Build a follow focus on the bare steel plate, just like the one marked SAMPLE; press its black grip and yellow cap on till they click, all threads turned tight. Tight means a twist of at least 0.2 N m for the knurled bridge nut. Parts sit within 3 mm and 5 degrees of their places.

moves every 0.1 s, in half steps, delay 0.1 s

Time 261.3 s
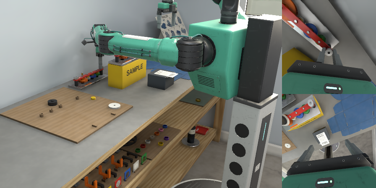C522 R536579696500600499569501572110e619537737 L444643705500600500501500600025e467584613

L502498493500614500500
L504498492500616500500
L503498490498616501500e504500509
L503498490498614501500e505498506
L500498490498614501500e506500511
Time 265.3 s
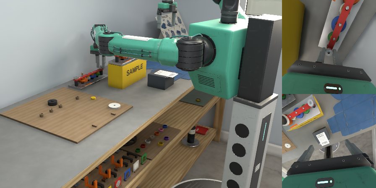C522 R536579695500600499570501572110e619537737 L444644704500600500406500533025e466585613

hold
hold
L500496497500550500500e506496508
L500498497501598502500
L500498497501612502500
L502498496500614500500e506498511
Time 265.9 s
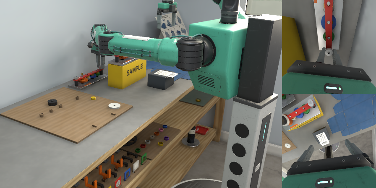C522 R536579695500600499570501572110e619537737 L444644705500600500431500573025e466584613

L502498496500616500500
L502498496501616502500
L504498495501616502500
L502498493500614500500e505500506
L502498493500614500500
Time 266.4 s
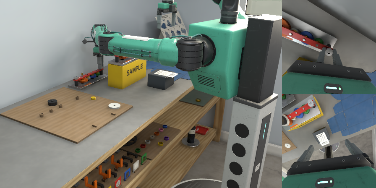C522 R536579696500600499570501572110e619537737 L444644705500600500534500594025e467584613

L502498493500616500500
L501498492500616500500e504500509
L501498492498614501500
L501498492498614501500
L500498490498616501500
